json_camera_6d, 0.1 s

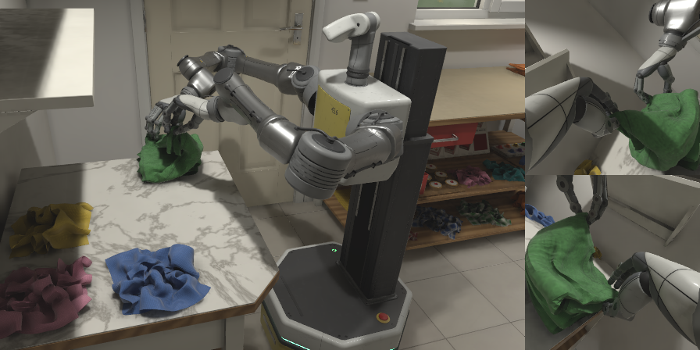R -307 -117 1401, -37 93 7, -53 -14 -83, 38, tips 14 25 134, 24 80 135, 6 79 135, -11 77 131. L -237 -124 1237, -61 63 49, 67 73 -11, 1, tips 18 -44 133, 25 -60 135, 7 -62 135, -11 -55 132. Base. Camera 1457, 5 -87 -49
{"right": {"position": [-0.307, -0.117, 1.401], "rotation": [0.763, 0.345, -0.547, -0.533, -0.144, -0.834], "gripper": 0.038, "thumb": [0.014, 0.025, 0.134], "index": [0.024, 0.080, 0.135], "middle": [0.006, 0.079, 0.135], "ring": [-0.011, 0.077, 0.131]}, "left": {"position": [-0.237, -0.124, 1.237], "rotation": [0.427, -0.261, 0.866, 0.670, 0.734, -0.110], "gripper": 0.001, "thumb": [0.018, -0.044, 0.133], "index": [0.025, -0.060, 0.135], "middle": [0.007, -0.062, 0.135], "ring": [-0.011, -0.055, 0.132]}, "base": [0.000, 0.000, 0.000]}

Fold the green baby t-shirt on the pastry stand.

{"right": {"position": [-0.306, -0.116, 1.400], "rotation": [0.769, 0.341, -0.541, -0.527, -0.140, -0.838], "gripper": 0.033, "thumb": [0.014, 0.027, 0.134], "index": [0.024, 0.076, 0.135], "middle": [0.006, 0.076, 0.135], "ring": [-0.011, 0.073, 0.131]}, "left": {"position": [-0.237, -0.124, 1.237], "rotation": [0.427, -0.261, 0.866, 0.670, 0.734, -0.110], "gripper": 0.000, "thumb": [0.019, -0.058, 0.128], "index": [0.023, -0.049, 0.131], "middle": [0.006, -0.056, 0.133], "ring": [-0.011, -0.056, 0.132]}, "base": [0.000, 0.000, 0.000]}
